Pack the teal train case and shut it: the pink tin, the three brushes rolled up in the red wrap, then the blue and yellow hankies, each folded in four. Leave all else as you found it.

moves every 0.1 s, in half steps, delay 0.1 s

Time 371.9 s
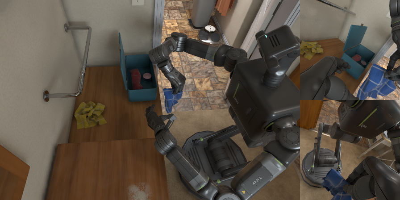C553 R545695415500600500591500459000t516537624i517552626m504548626r488547622l473549610e551675485 L527702385545550574585500448086t515504624i521404626m504401626r487401621l473404607e583700286

R504498498501468503500e487474484 L496488517500514500500i500505500m500511500r500506500l500504501
R505496496501466503500e487474484 L496486517500516500500t500498498i500505500m500505500r500506500l500503500
R507496497500466500500e486474481 L498488518500516500500m500505500
R505498496500464500500e486474478 L496488519502514501500t500496500l500501500
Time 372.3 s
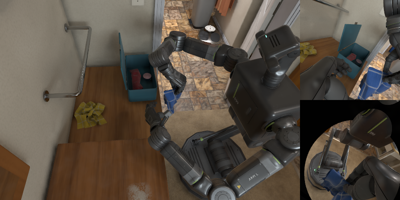C553 R546695415499600500598501481000t516537624i517552626m504547626r488547622l473549610e548670482 L526700388553550569580500439067t515496624i521413626m504413625r488412621l473412609e578699292

R504498498500466500500e487474479 L496488519502514501500i500501500m500501500
R504498498500468500500e489472480 L496488517500514500500t500489500i500506500m500503500
R504496498500470500500e491472482 L497488515500514500500t500498500i500501500m500501500
R507496497500472500500e492472483 L500490514500512500500i500499500
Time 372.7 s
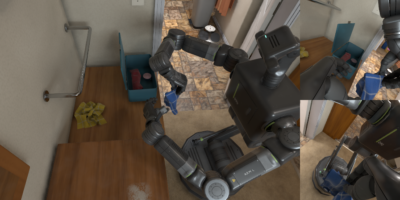C553 R546695415500600500600500505000t516537624i517552626m504547626r488547622l473549610e546665479 L525698392560549563573500431060t515491624i521417626m504415625r488415621l473413609e573697299

R507498497500474500500e495472487 L499490512500510500500m500499500
R504498498502480501500 L499492509500508500500
R502498497502486501500e497484493 L500496507500508500500
R501498498500492500500
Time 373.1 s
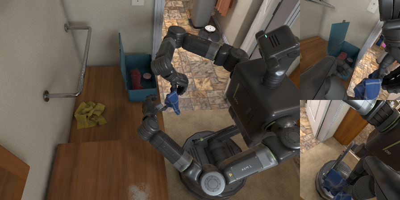C553 R547695414500600500597500524000t516537624i517552626m504547626r488547622l473549610e544659476 L525696394565549558567500426059t515490624i521416626m504416625r488415621l473413609e570695304

L502496501
hold
hold
hold
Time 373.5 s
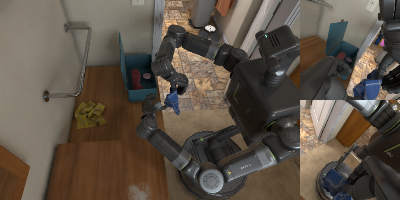C553 R547695414500600500596500527000t516537624i517552626m504547626r488547622l473549610e544658475 L524696395566549557565500424060t515490624i521416626m504416625r488415621l473413609e570694305

hold
hold
hold
hold
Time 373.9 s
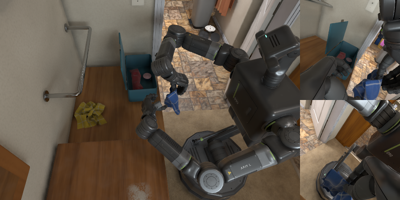C553 R547695414500600500596500527000t516537624i517552626m504547626r488547622l473549610e544658475 L524696395566549557566500424060t515490624i521416626m504416625r488415621l473413609e570694305

hold
hold
hold
hold
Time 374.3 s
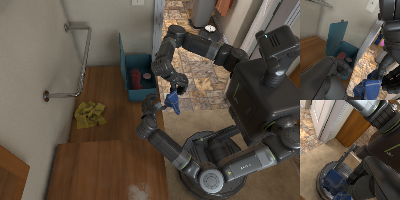C553 R547695414500600500596500527000t516537624i517552626m504547626r488547622l473549610e544658475 L524696395566549557566500424060t515490624i521416626m504416625r488415621l473413609e570694305

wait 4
L511500505t500496500i500504500m500504500r500504500l500504500
L518504512501502503500t500495500i500505500m500505500r500505500l500505500
L525510520t500495500i500505500m500505500r500505500l500505500
L529512522500502500500t500497500i500501500m500501500
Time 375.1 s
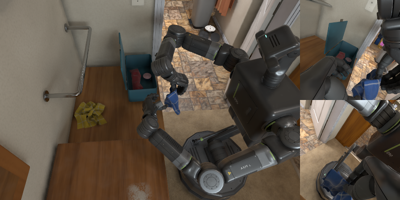C553 R547695414500600500596500527000t516537624i517552626m504547626r488547622l473549610e544658475 L526697396566550557565500424054t515488624i521419626m504419625r488418621l473417609e570695305

L530512523500502500500t501489499i500505500m500503500
L532510524t500499500i500502500m500501500
L529510525500502500500t500492499i500506499m500504499e502508501
L529512522500502500500t499505500i500499500m500499500
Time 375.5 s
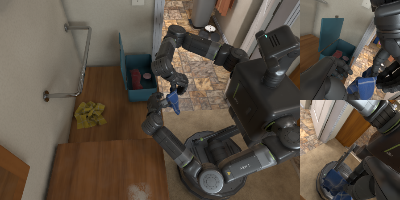C553 R547695414500600500596500527000t516537624i517552626m504547626r488547622l473549610e544658475 L532699401566550556564501423042t516480624i521423626m504422625r488421621l473419609e571698306

L522508517499502502500i500498500m500499500
R504496498 L518506512
L512502508
L506500502
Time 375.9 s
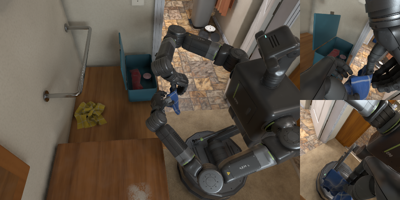C553 R547695414500600500596500527000t516537624i517552626m504547626r488547622l473549610e544658475 L536702405567551554563500422047t515484624i521422625m504422625r488421621l473419609e572699306

hold
hold
hold
hold
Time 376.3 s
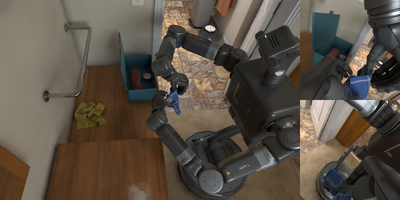C553 R547695414500600500596500527000t516537624i517552626m504547626r488547622l473549610e544658475 L537702406567551555563500422048t515485624i521422625m504421625r488421621l473419609e572699306

hold
hold
hold
hold
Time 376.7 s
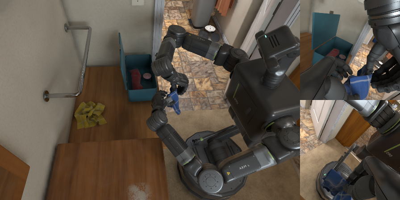C553 R547695414500600500596500527000t516537624i517552626m504547626r488547622l473549610e544658475 L536702406567551555563500422048t515485624i521422625m504421625r488421621l473419609e572699306

Lt500497500i500503500m500502500r500503500l500503500
Lt500495500i500505500m500505500r500505500l500505500
Li500505500l500505500
Lt500496500i500505500m500505500r500505500l500505500
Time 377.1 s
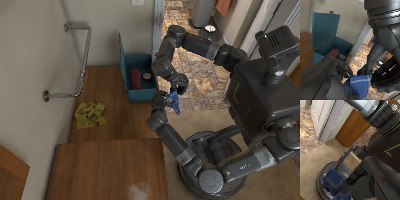C553 R547695414500600500596500527000t516537624i517552626m504547626r488547622l473549610e544658475 L536702406567551555563500422044t515483624i521424625m504423625r488423621l473421609e572699306

Lt500497500i500505500m500505500r500505500l500505500
Lt500497500i500505500l500505500
Lt500497500i500505500m500505500r500505500l500505500
Lt500496500i500505500m500505500r500504500l500505500
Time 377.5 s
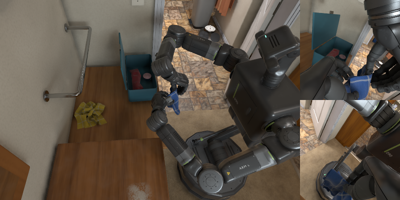C553 R547695414500600500596500527000t516537624i517552626m504547626r488547622l473549610e544658475 L536702406567551555563500422033t515478624i521431625m504430625r488429621l472428609e572699306

Lt500496500i500505500r500504500l500505500
Lt500496500i500505500m500505500r500504500l500505500
Lt500496500i500505500m500505500r500504500l500505500
Lt500496500i500505500r500504500l500505500
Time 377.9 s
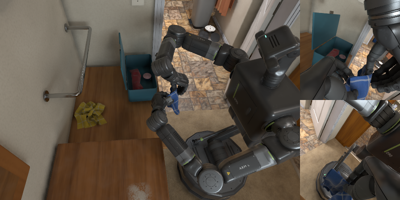C553 R547695414500600500596500527000t516537624i517552626m504547626r488547622l473549610e544658475 L536702406567551555563500422023t515474624i521437625m504435625r488434621l472434609e572699306

Lt500496500i500505500m500505500r500504500l500505500
Lt500496500i500505500m500505500r500504500l500505500
Lt500496500i500506500m500505500r500504500l500505500
Lt500496500i500506500m500505500r500504500l500505500
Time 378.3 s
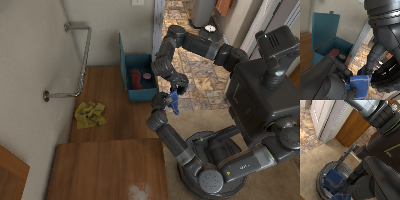C553 R547695414500600500596500527000t516537624i517552626m504547626r488547622l473549610e544658475 L536702406567551555563500422013t515470624i521443626m504441625r488439621l472440609e572699306

Lt500495500i500506500m500505500r500504500l500505500
Lt500495500i500506499m500505500r500505500l500505500
Lt500495500i500506498m500505500r500505500l500506500
Lt500495500m500505500r500505500
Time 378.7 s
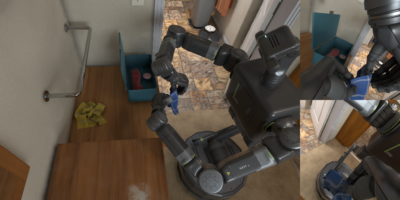C553 R547695414500600500596500527000t516537624i517552626m504547626r488547622l473549610e544658475 L536702406567551555563500422001t515465624i521449626m504447625r488444621l472446609e572699306

Lt500493500m500506500r500505500
Lt501492498i499503499m500503499r500506500
Lt502481493i498509496m501506496
Lt503472488i498516493m501509494
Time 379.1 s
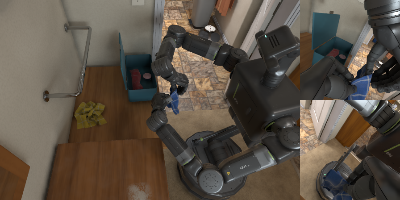C553 R547695414500600500596500527000t516537624i517552626m504547626r488547622l473549610e544658475 L536702406567551555563500422000t515465626i522450626m503450627r487450622l472451609e572699306

Lt503470487i498517493m501510495
hold
hold
hold
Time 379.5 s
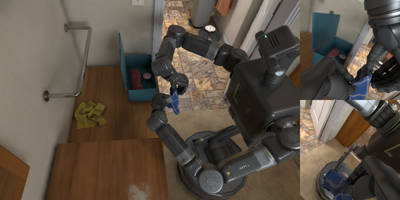C553 R547695414500600500596500527000t516537624i517552626m504547626r488547622l473549610e544658475 L536702406567551555563500422000t515464625i521451625m502450626r488453622l472451609e572699306

hold
hold
hold
hold
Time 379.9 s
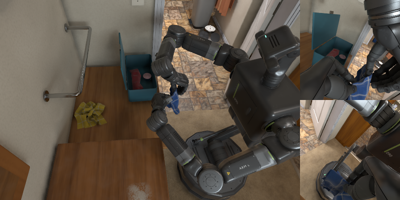C553 R547695414500600500596500527000t516537624i517552626m504547626r488547622l473549610e544658475 L536702406567551555563500422000t515464625i522451625m502450626r488453622l472451609e572699306

hold
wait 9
R503498499500510500500e506486509
R504498498500520500500e510476514
R507496497500528500500
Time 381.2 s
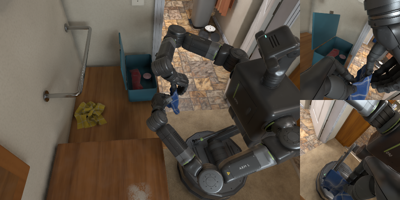C553 R547695414500600500597500525000t516537624i517552626m504547626r488547622l473549610e544657476 L536702406567551555563500422000t515464625i522451625m502450626r488453622l472451609e572699306

R507498497500534500500
R506498499500538500500
R507498497500538500500
R507498497500536500500e516496526
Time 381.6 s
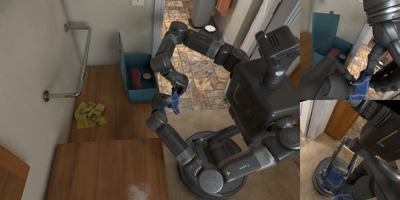C553 R547695414500600500600500502000t516537624i517552626m504547626r488547622l473549610e547656480 L536702406567551555563500422000t515464625i522451625m502450626r488453622l472451609e572699306

R505498496499534502500
R505496496499534502500
R505498496500532500500
R505498496500530500500
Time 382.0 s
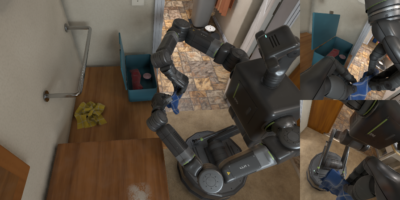C553 R548695414500600500597500477000t516537624i517552626m504547626r488547622l473549610e551655486 L537702406567551555563500422000t515464625i522451625m502450626r488453622l472451609e572699306

R505498496500530500500
R507496497500528500500
R505496496500528500500
R505498496499528502500
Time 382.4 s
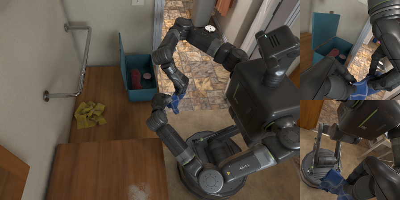C553 R549695413500600500590500456000t516537624i517552626m504547626r488547622l473549610e554656490 L536702406567551555563500422000t515464625i522451625m502450626r488453622l472451609e572699306

R504498498499530502500
R504498498500528500500
R505498496500528500500
R503498495500528500500
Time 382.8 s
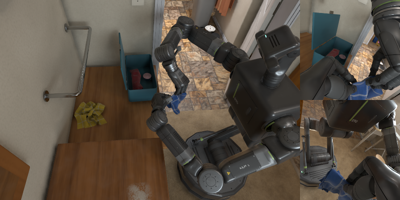C553 R549695413500600500579500439000t516537624i517552626m504548626r488547622l473549610e557657494 L537702406567551555563500422000t515464625i522451625m502450626r488453622l472451609e572699306

R505496496500530500500
R505496496500532500500
R503498495500534500500
R503498495500534500500
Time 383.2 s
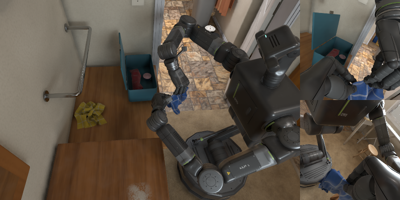C553 R550694412500600500564500423000t516537624i517552626m504548626r488547622l473549610e561657498 L537702406567551555563500422000t515464625i522451625m502450626r488453622l472451609e572699306

R503498495500532500500
R503498495499530502500
R504498498499528502500
R504498498500524500500
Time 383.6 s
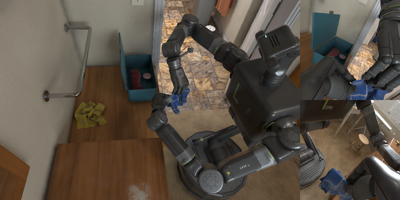C553 R550695411500600500545500411000t516537624i517552626m504548626r488547622l473549610e565657502 L537702406567551555563500422000t515464625i522451625m502450626r488453622l472451609e572699306

R504496498500518500500
hold
hold
hold
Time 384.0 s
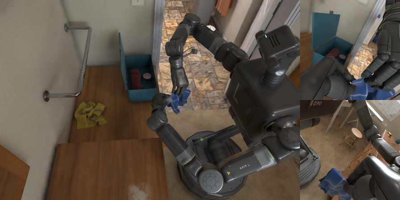C553 R550694411499600500533500406000t516537624i517552626m504548626r488547622l473549610e567657503 L537702406567551555563500422000t515464625i522451625m502450626r488453622l472451609e572699306

hold
hold
hold
hold
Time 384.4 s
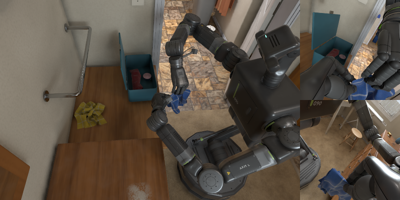C553 R550694411499600500533500406000t516537624i517552626m504548626r488548622l473549610e567658504 L537702406567551555563500422000t515464625i522451625m502450626r488453622l472451609e572699306

hold
hold
hold
Lt503476491i497510496m502504497r499496501l500497500
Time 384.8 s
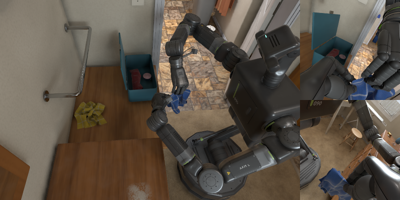C553 R550694411499600500533500406000t516537624i517552626m504548626r488548622l473549610e567658504 L537702406567551555563500422000t515464625i522451625m502450626r488453622l472451609e572699306

Lt501493497i499493501m501491500r499486502l499488501
Lt500508499i500484501m501486500r499482501l499481501
Lt501513499i500481500m501483499r500483499l501481500
Lt500516500i500483498m501487499r501489499
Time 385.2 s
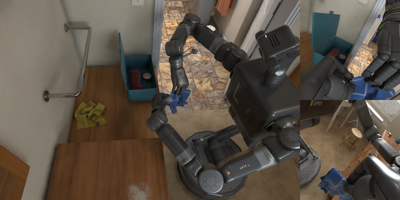C553 R550695411500600500533500406000t516537624i517552626m504548626r488547622l473549610e567658504 L536702406567551555563500423009t515465624i521442627m504440626r486439623l471436610e572699306

R501498498 Lt500508500i500491498r501494499
Lt500502500i500498499m500498500
Li500501500
hold
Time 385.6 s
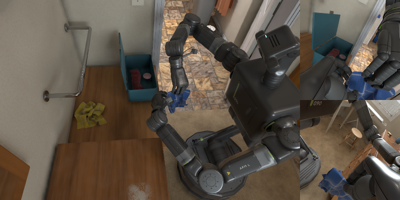C553 R550695411499600500533500406000t516537624i517552626m504548626r488547622l473549610e567658504 L536702406567551555563500422031t515476624i521430625m504430625r487430622l473428610e572699306

hold
hold
hold
hold
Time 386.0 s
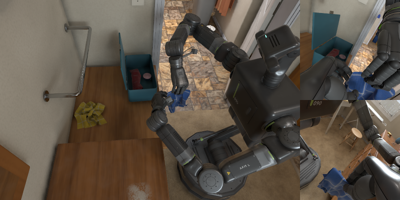C553 R550695411499600500533500406000t516537624i517552626m504548626r488547622l473549610e567658504 L536702406567551555563500422030t515476624i521431625m504431625r487430622l473428610e572699306

hold
hold
hold
hold
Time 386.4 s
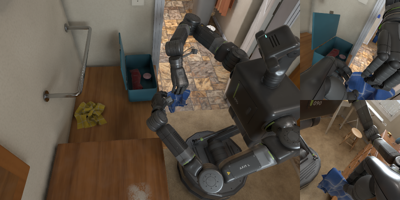C553 R550695411499600500533500406000t516537624i517552626m504548626r488547622l473549610e567658504 L536702406567551555563500422030t515476624i521431625m504431625r487430622l473428610e572699306

L501496496t500501500i500498500m500498500r500498500l500499500
L487486487t500507500i500493500m500493500r500493500l500493500
L472474474i500492500m500493500r500493500
L460466466
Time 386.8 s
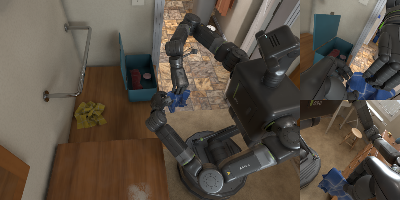C553 R550695411499600500533500406000t516537624i517552626m504548626r488547622l473549610e567658504 L534700404567551555563500423037t515479624i521427625m504427625r487426622l473424610e571699306

L457464461m500498500r500498500
L460464463
L469472471
L484482484
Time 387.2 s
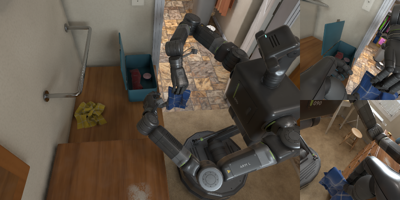C553 R550695411499600500533500406000t516537624i517552626m504548626r488547622l473549610e567658504 L526694397567551555563500423045t515483624i521423625m504423625r487423622l473421610e569693307

L497492493
hold
hold
L501498498
